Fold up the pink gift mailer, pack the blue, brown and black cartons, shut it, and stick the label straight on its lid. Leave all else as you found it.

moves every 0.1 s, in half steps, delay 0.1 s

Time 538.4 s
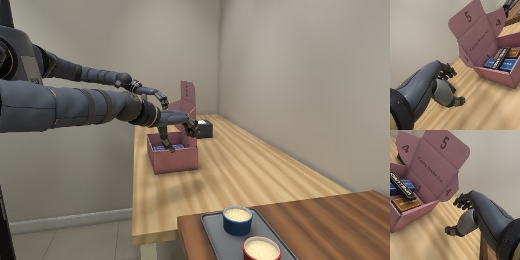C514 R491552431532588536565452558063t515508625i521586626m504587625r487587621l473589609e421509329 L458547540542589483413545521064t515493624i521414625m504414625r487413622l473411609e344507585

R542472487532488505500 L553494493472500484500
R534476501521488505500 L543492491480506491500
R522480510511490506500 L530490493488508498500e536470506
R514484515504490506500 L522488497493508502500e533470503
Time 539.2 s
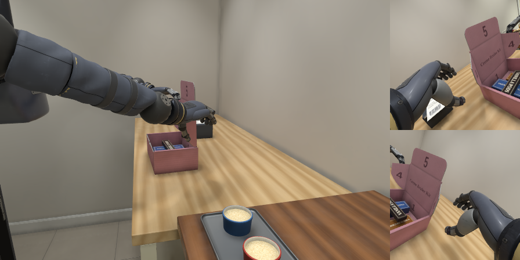C514 R501543433518579558561445556063t515508625i521586626m504587625r487587621l473589609e433486337 L472543537545580460418554517064t515493624i521414625m504414625r487413622l473411609e357508584

R531468544506476515500e555436576 L552468478484524509500e567538478
R524474559504478514500e546466569 L553472463487522508500e572524476
R509486566502486511500e534496550 L545482450492514506500
R495492566e526516534 L531488441
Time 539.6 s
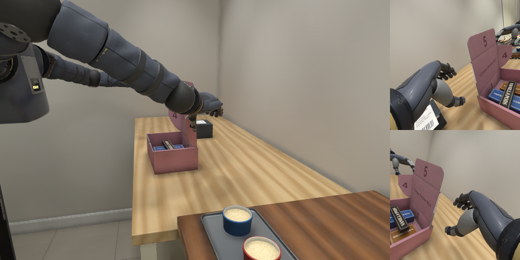C514 R506538444501578562557448564063t515508625i521586626m504587625r487587621l473589609e443478351 L482538530533578446418551524064t515493624i521414625m504414625r487413622l473411609e371513580

R490496556e516518520 L519494443
R491498533500500500500e509510511 L510498465
L504500489
R499500502
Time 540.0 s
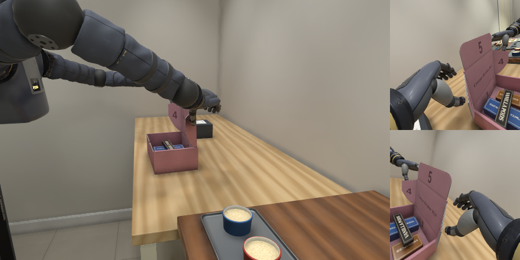C514 R505537454499578563557449564063t515508625i521586626m504587625r487587621l473589609e445480354 L486537521532578446418551525064t515493624i521414625m504414625r487413622l473411609e376512578

hold
R497498501t500503500i500496500m500495500r500495500l500497500 L497500497t500494500i500506500m500505500r500505500l500504500
R489498513499498502500 L493500483501500503500
R479498525m500495500r500495500l500497500 L489500471501502504500i500506500m500505500r500505500l500504500
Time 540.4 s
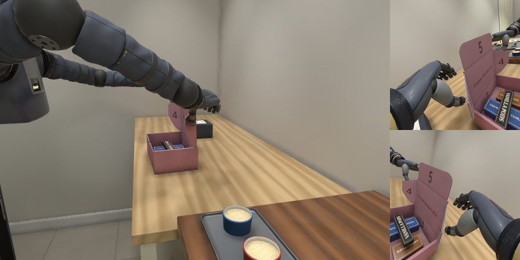C514 R504537454499578563557449564060t515509625i521584626m504584625r487585621l473586610e445480355 L486537520532578446417551524059t515490624i521417625m504416625r487416622l473414610e376511578

R475500525t500503500i500496500m500495500r500495500l500497500 L488500468t499500500i501500500m500501500r500504500l500504500
R473502518i500496500l500496500 L487502470500500500500t501490499i500505500m500502500l500504500
R477502513t501503500m500498500 L488500475t502478497i500511499m500505499r500502500
R479500512503500499500t502504500 L489502475499500497500t504468493i500516498m500509499
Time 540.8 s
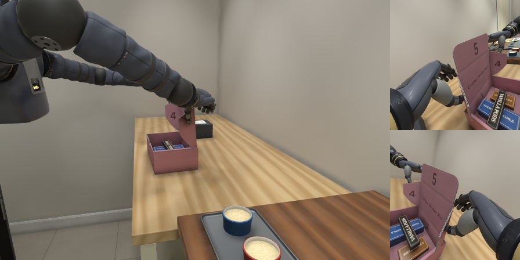C514 R499537459498578562557450565053t513511625i521579626m504579625r487579621l473582610e445481354 L483537514530578446417549525049t513485624i521422625m504419625r487420622l473419609e376509579

R480502514t502500500 L491502478499498497500t502504501i500497501m500501501
R481506513504502499500t502506499i500496499m500498499 L490504480497498497500t503515502m500498501
R473510504508502496500t502509499i500494499m500496499r500493500l500493500 L479508482496498492500t503522503i500490501
R467514493512504496500t503509500i500496500m500497500 L467518486495496490500t505515501i500497500
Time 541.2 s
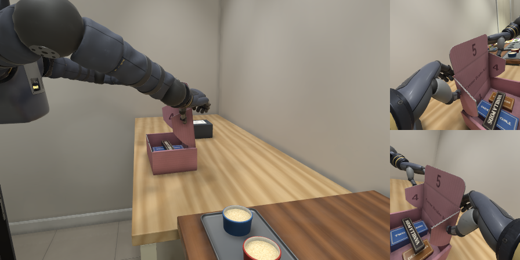C514 R495538461499577564557448564050t513512624i521577625m504577625r487579621l473581610e444487351 L481537510533577445418552523043t512481624i521423626m504422625r487421622l473419609e374509579

R464518488513506494500t503502500i500503500m500502500r500501500l500501500 L463518490493494489500
R465520486513506494500m500503501r500505500 L463522492491494489500
R468524487513506494500t503497500 L465526492491494489500t504500501
R470530488513506494500t503498501 L466532495491494489500t504498501e464536500
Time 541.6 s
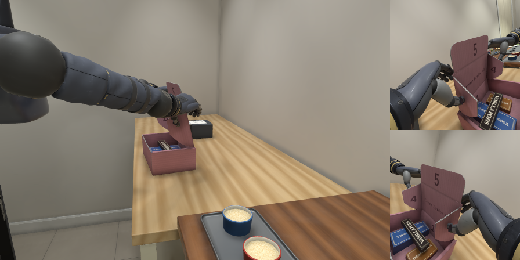C514 R488541459505571570556440557047t514516624i521578625m504578625r487578621l473580610e436505342 L474541509541571443422560518055t515492624i521421626m504422625r487421622l473419609e367511581

R469536485515506493500t503499501 L466536495492494487500t503496500e458560494
R469540485515506493500 L466540495492494487500t502496500e455566489
R471544486515508493500 L470544496493494485500t502496500e460560486
R477546488518508491500t502500500i500497500 L473546497491492484500t501497500
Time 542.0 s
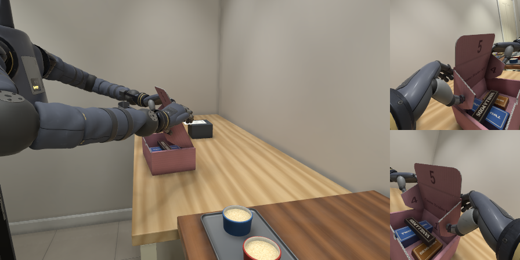C514 R482548456512563577555432548050t515515625i521581625m504578626r487579621l473580610e425526339 L467548508550564442427568511051t516488625i521421626m504422625r487421622l473419609e358523580

R483550488518508491500 L479548499491492484500t501497500
R489548488515506493500i500496501 L484544503490494486500
R492532493510504497500t501500500 L491528501494496492500t500498500
R497514497i500495500 Lt500498499
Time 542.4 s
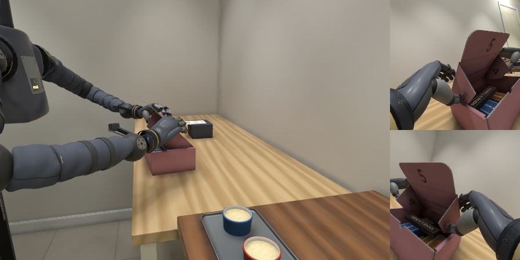C514 R479556454519553582553424537050t516515625i521581626m504579626r487579621l473580610e414539340 L463557508559554440435576503048t517485625i521421626m504422625r487421622l473419609e355528578

R499506502 L500500500t499499499
Rt500501500i500494499m500499499
hold
R496506499500498500500i499494499 L495502496500498500500
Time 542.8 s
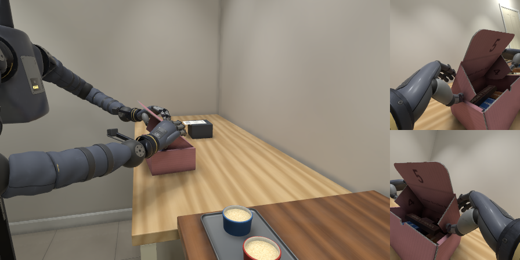C514 R479557453519552583553423536050t516515625i522580626m504579625r487579621l473580610e414540340 L463557508560553441435576502047t516484624i521421626m504422625r487421622l473419609e355528578

R495506496i499493500 L487502494500496500500t499501501
R494506494500496500500t500501500m499499500 L484502490501496498500
R492504493i499493499 L484500490501496498500
R494504494500496500500 L486502491498494499500
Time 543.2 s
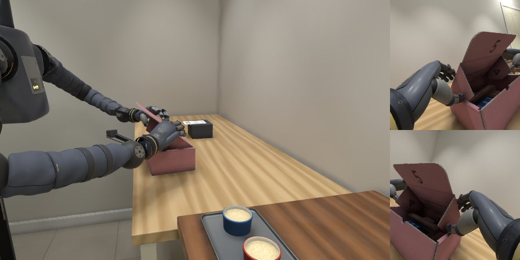C514 R478557453518552583552423537049t515515625i521579626m504578625r487579621l473580610e414538339 L461558506562553442435576501049t515485625i521421626m504422625r487421622l473419609e352530577

R494504494502496501500t501502500 L486502491i500501500
Ri500494499m501500500 L492502493500498500500
R498504499499498502500 L497500497i500502500
R500502500 Lt501500499i500502499
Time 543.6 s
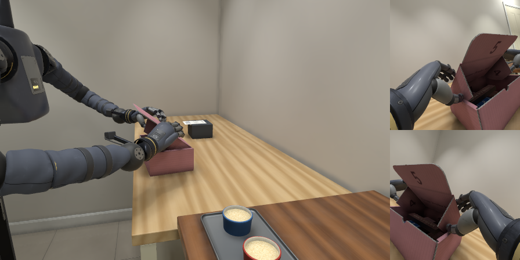C514 R477558452516552584551423537048t514514625i521578625m504578625r487579621l473580610e415537338 L458558505563553444435576499048t514484625i521420626m504422625r487421622l473419609e350532577

Li500502499
Lt502500499
Rt502503499 Li500502500
hold
L499500497
Ri500495500 Lt502500501
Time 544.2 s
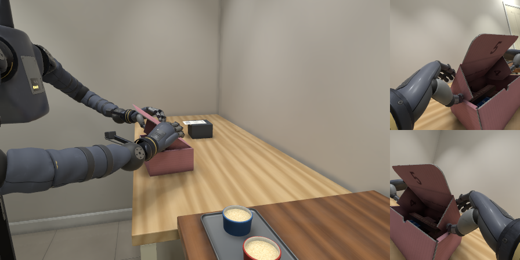C514 R477558452516552584551423538047t515516624i521578625m504578625r487579621l473580610e415536338 L458558505563553444435576499048t515485624i521422625m504422625r487421622l473419609e350532577

hold
Li501502500
L501500498
R506484494t501493501i499504500m500508500r500508500l500508500 L500500500
R520448479497502501500t501482500i499515500m500516500r500516500l500512498 L499500502
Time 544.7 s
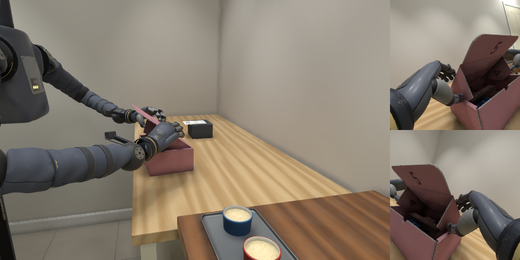C514 R477557451516552584552423538048t515515624i521577625m504580625r487580622l473583610e415535337 L458558505563553444435576499048t515485624i522422625m504422625r487421622l473419609e350532577

R525418477489504501500t502475500i499526500m500523501r500519500l500516495 L499500504
R515418488477506500500t501472495m500521500r500518500l499515493 Li499502500
R501432503468510502500t499486498i500511499
R494442511465512503500t499497499i501504498r500507500
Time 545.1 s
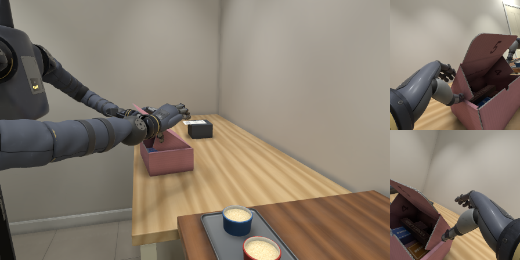C514 R481542448519564574554430547096t516484622i520602625m504605625r487603622l473599605e420521332 L458558505563553444435576499048t516485625i521421625m504422625r487421622l473419609e350531577

R494448513465512503500i501503499r500504500l499505497
R494452513465512503500t499502501 Lt499500500i500503500
R492454512465510503500i500501500
R491454514465510503500
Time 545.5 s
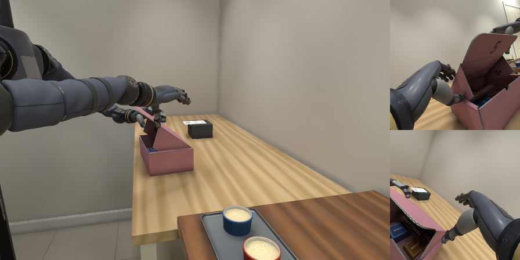C514 R479532450523581554560445558096t515487623i521606624m504606625r487607622l472601604e427510334 L458558505563553444435576499048t516485625i521421626m504422625r487421622l473419609e350532577

R490454516465512503500
R488456521465512503500 Li499503500
R481464538470516502500
R470480564479520499500
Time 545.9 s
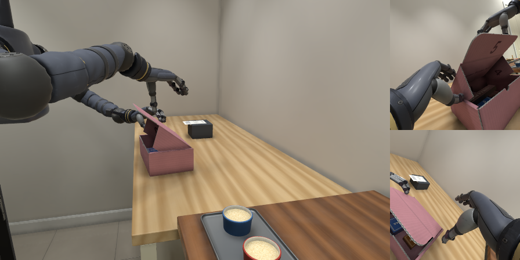C514 R477523454525592530567461563096t515487623i521606624m504606625r487607622l472601604e439504345 L458558505563553444435576499048t515485625i521421626m504422625r487421622l473419609e350532577

R463494585488524498500 Li500504500
R458504593497526497500
R456516584501524496500
R454530560501518498500
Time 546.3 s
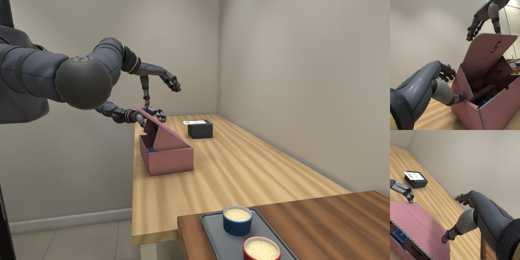C514 R468524472531593521577462552096t515487623i521606624m504606625r487607622l472601604e452507371 L458558506563553444435576499048t515485625i521422626m504422625r487421622l473419609e350532577

R457540532500510500500 Li500504499
R464542507
R473536493 Li500503499
R485520493500500500500t501500500 Li500499500
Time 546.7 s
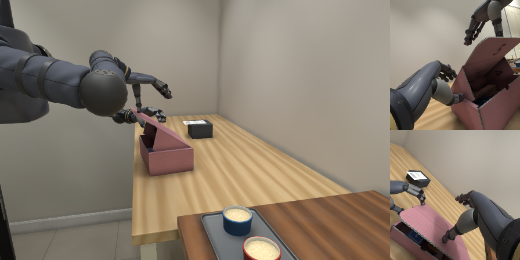C514 R460532476532593520579462549096t514489623i521606624m504606625r487607622l472601604e453513379 L458558506563553444435576499046t515485625i521425625m504422625r487421622l473419609e350531577

Rt501499500 Li500497501
hold
Rt501498499 Li500498500
hold
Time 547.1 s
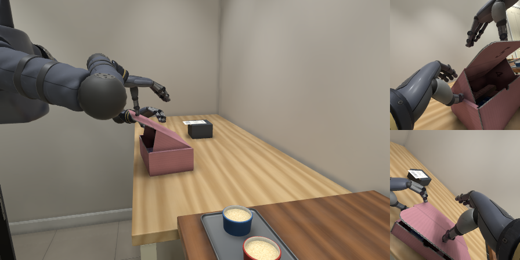C514 R460532475532593520579462549096t514489623i521606624m504606625r487607622l472601604e453513379 L458558506563553444435576499048t515485625i521422626m504422625r487421622l473419609e350531577

Rt502498499 Le489520490
Le479534482
Le477536480
Rt501498500 Le479532480
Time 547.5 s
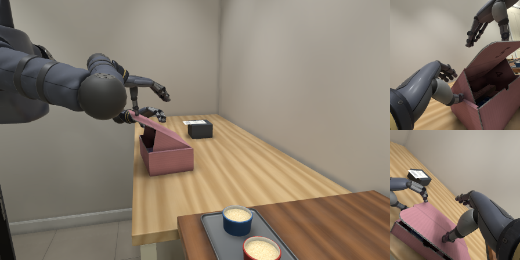C514 R460532475532593520579462549096t516488623i521606624m504606625r487607622l472601604e453513379 L458558505563553444435576499048t515485625i521422625m504422625r487421622l473419609e347537574

Le482530479
Le484528480
Lt500501500i500499500m500498500r500499500l500498500e487524483
R496504499501500498500 L509484516503500503500t500510500i500490500m500490500r500490500l500490499
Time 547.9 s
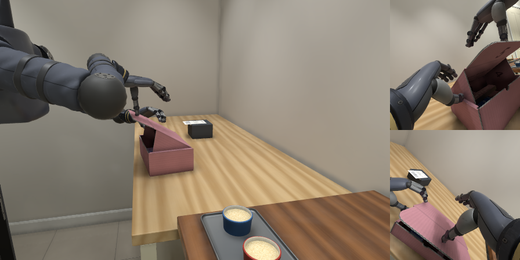C514 R460532475532593520579462549096t516488623i521606624m504606625r487607622l472601604e453513379 L458558506563553444435576499048t515485625i521421625m504421625r487421622l473419609e343543570

R492510497501500496500t500498499 L525464538507498511500t500516500i500484500m500484500r500484500l500486497
R491514497503500497500e498504495 L532458536515498518500r500487500
R491514495503500497500t500498499 L527472520521498524500
R491512495 L521484512522496529500
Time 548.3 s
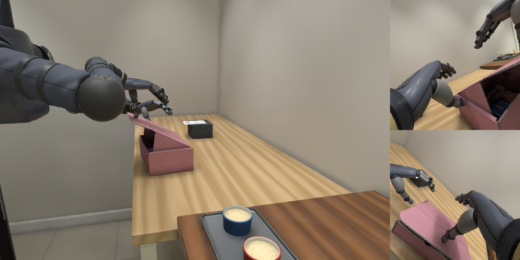C514 R459535475534591522578460548096t516488623i521606624m504606625r487607622l472601604e452514378 L464552512557565450427568505079t515500625i521406625m504406625r487406622l473405607e345548565

R491514495501500498500 L521486507524496529500
R492514497501500496500 L521488505524496529500
R492514497 L520488505524496529500
R492514497503500497500t499498499 L520488503524496529500
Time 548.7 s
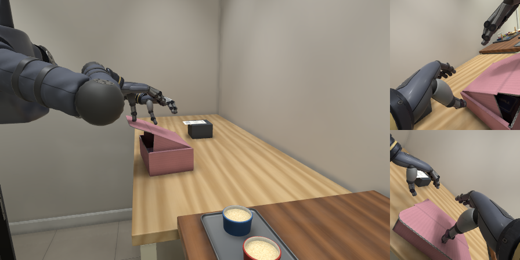C514 R457538474536591522577458548096t516487623i521606624m504606625r487607622l472601604e452517377 L467550514542583464414549513080t515501625i521406625m504405625r487405622l473405606e357549563

R492514497t499499500 L520488503524496529500
R493514496501500498500 L521490501524496529500
R493514496501500498500 L523490501524498529500
R494516498501500496500 L528494497525504525500
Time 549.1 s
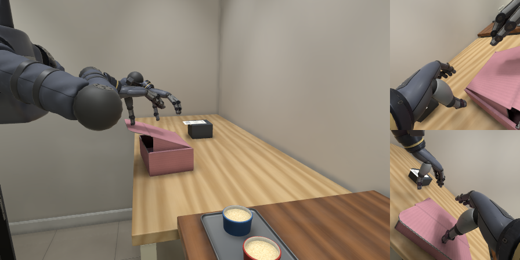C514 R455540474537590523577456547096t515487623i521606624m504606625r487607622l472601604e451519376 L471548515523595481405527517080t515501625i521406625m504405625r487405622l473405606e374543563

R494516498 L534500488525512521500
R494516498 L537508479521522513500
R495516496503500499500 L537516472516530503500
R494514498503500497500 L537520472513534498500
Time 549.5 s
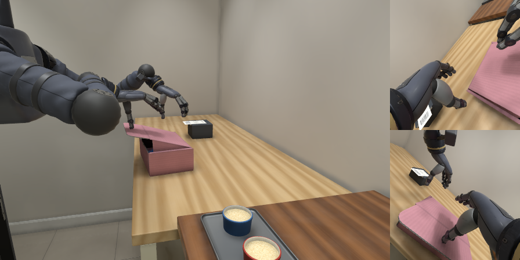C514 R454544473538589524576455547096t515487623i521606624m504606625r487607622l472601604e449522376 L479550511511599493407513534080t515501625i521406625m504405625r487405622l473405606e387538559

R494514498 L537520472512536496500
R494516498501500498500t500501500 L538520471510536495500
R496516499501500498500 L536522468510536495500
R496516499501500498500e497506497 L532520467510534495500
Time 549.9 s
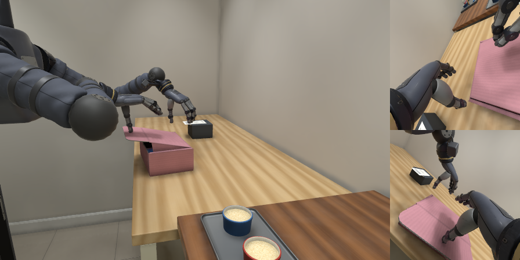C514 R453547473540588525575453546096t515488623i521606624m504606625r487607622l472601604e448524375 L487554505513599499420511559080t515501625i521406625m504405625r487405622l473405606e395536554

R497514497501500498500e497504497 L529520465511534498500
R497516497501500498500e497506497 L526518462511536498500
R496516499501500496500 L521518458510536495500
R496516499 L515516455510534495500
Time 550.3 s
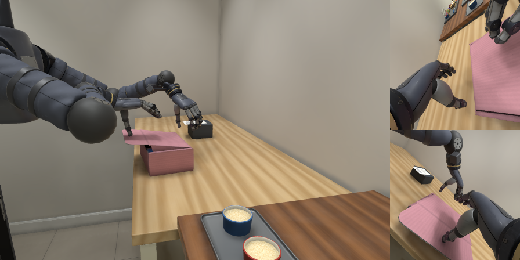C514 R452550472541588525575452546096t515488623i521606624m504606625r487607622l472602604e448526375 L492558498515599503438507578080t515501625i521406625m504405625r487405622l473405606e403534547

R496516499503500499500 L512516451511534498500
R496516499503500499500 L507524454510532497500
R496516499t501500500 L502538458510528497500
R498514499501500498500 L493548470507520498500
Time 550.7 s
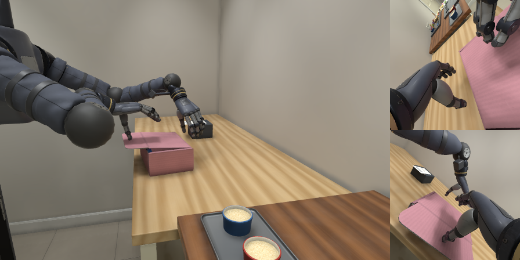C514 R452553472542587526574450545096t515489623i521606624m504606625r487607622l472602604e446528374 L494564488519598507458502591080t515501625i521406625m504405625r487405622l473405606e408533540

R496516501501500498500 L487550483
Rt501500500 L487538494
R497504501
Rt501500500
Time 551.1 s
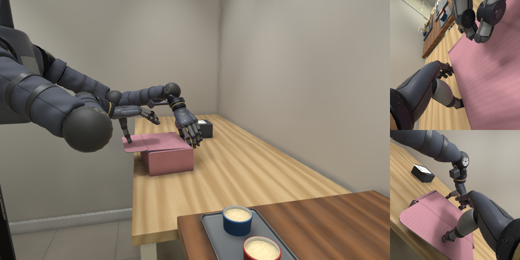C514 R451555472543587526574450545096t515489623i521606624m504606625r487607622l472602604e446529374 L492571486519598507462501592080t515501625i521406625m504405625r487405622l473405606e406536539

Rt501501500
hold
Rt500502500
Rt500503500 L499500502
Rt500502500
hold
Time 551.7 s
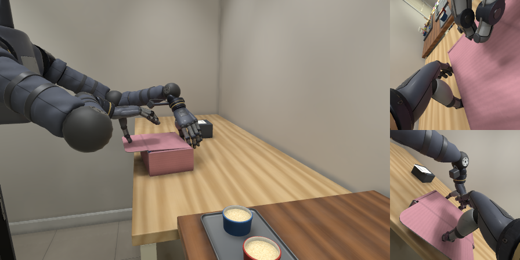C514 R451555472543587526574450545096t516492623i521606624m504606625r487607622l472602603e446529374 L492571486519598507462501592080t515501625i521406625m504405625r487405622l473405606e406536539

hold
R498516499504500495500
R498528499506500489500t499500500
R499522497e491510495
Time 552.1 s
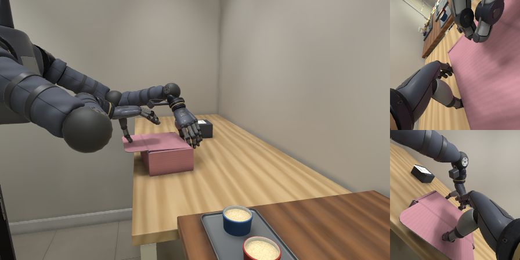C514 R451557472545585528573447544096t516492623i521606624m504606625r487607622l472602603e444532373 L492571486519598507462501592080t515501625i521406625m504405625r487405622l473405606e406536539

Re499500497
hold
R502506501
R502506501501500498500 L502500501
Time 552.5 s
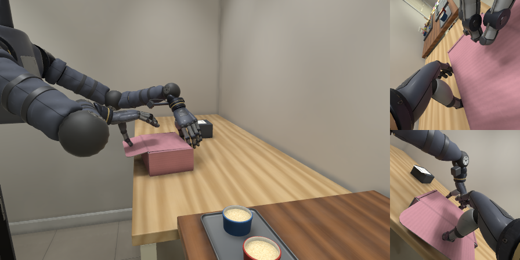C514 R451558472546584529572446544096t516493623i521606624m504606625r487607622l472603603e444531373 L492571486519598507462501592080t515501625i521406625m504405625r487405622l473405606e406536539

R501516498504500493500
R499528497506500489500
R499536497506500489500 L500500500
R503536499504500493500
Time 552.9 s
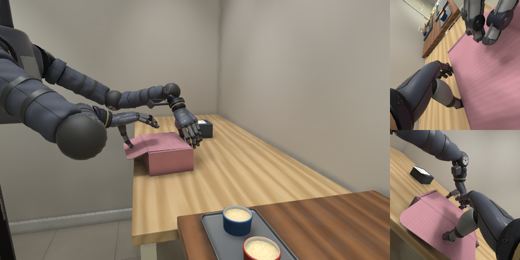C514 R451561472550581531569441542096t515495623i521606624m504606625r487607622l472603603e442535372 L492571486519598507462501592080t515501625i521406625m504405625r487405622l473405606e406536539

R503526499
Re500500500
hold
Rt501498500
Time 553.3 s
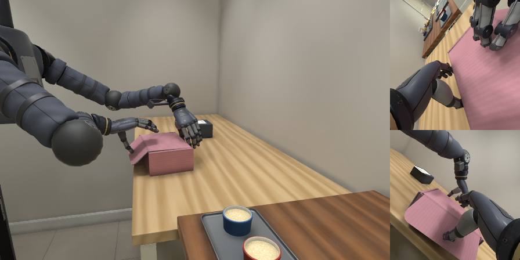C514 R451564472551580532568440542096t515493623i521606624m504606625r487607622l472603603e441535371 L492571486519598507462501592080t515501625i521406625m504405625r487405622l473405606e406536539

R503506499501500498500t501499500
R503516499501500496500
R503528499
R502540501500500500500
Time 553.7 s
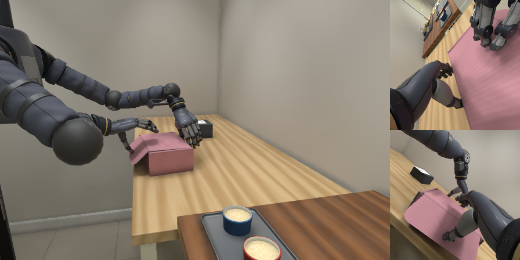C514 R451566472552579532567439542096t515493623i521606624m504606625r487607622l472603603e441536371 L492571486519598507462501592080t515501625i521406625m504405625r487405622l473405606e406536539

R504542501499500502500
R506526502497500503500t501500500
R506504500496502505500
R510492501e511486504
